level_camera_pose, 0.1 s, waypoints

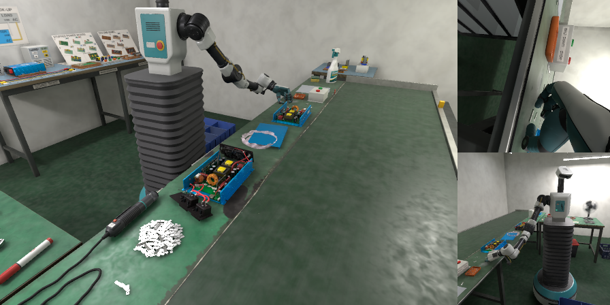R 379 554 1666, 28 60 -75, 94 0 34, 18, tips 16 24 106, 17 71 108, 6 43 74, -10 41 66, -21 39 59. Base. Camera 556, 0 48 88, 100 0 0
R595638667528560425594500534018t500500500i500500500m500500500r500500500l500500500 B500500500

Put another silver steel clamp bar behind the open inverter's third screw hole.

R595638667528560425593500536011t501505501i501495500r500500499
